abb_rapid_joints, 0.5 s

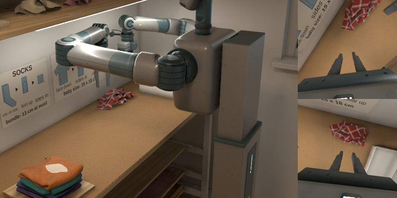R joints 84 49 -76 107 -91 100 53, 584 -284 188, 0 0 -100, 7 -100 0, 37. L joints 94 9 -90 89 -86 91 38, 586 -57 188, -1 0 -100, -68 -74 0, 40. Torso joints 698. Base. Camera -571 1520 892, 46 -81 -37, -87 -49 -1
T_ROB_R: MoveAbsJ [84.1,49.3,-75.8,107.1,-90.8,100.2,53.4], vmax, fine, tool0;
T_ROB_R: g_MoveTo 36.8;
T_ROB_L: MoveAbsJ [94.0,8.6,-89.8,89.4,-85.7,91.1,38.4], vmax, fine, tool0;
T_ROB_L: g_MoveTo 39.6;
Set_torso [697.5];
Set_base [0.0,0.0,0.0];

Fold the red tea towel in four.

T_ROB_R: MoveAbsJ [84.1,51.3,-75.7,101.1,-92.2,100.2,39.7], vmax, fine, tool0;
T_ROB_R: g_MoveTo 39.7;
T_ROB_L: MoveAbsJ [94.0,1.0,-90.2,78.1,-86.4,90.8,46.4], vmax, fine, tool0;
Set_base [-0.1,0.2,0.0];
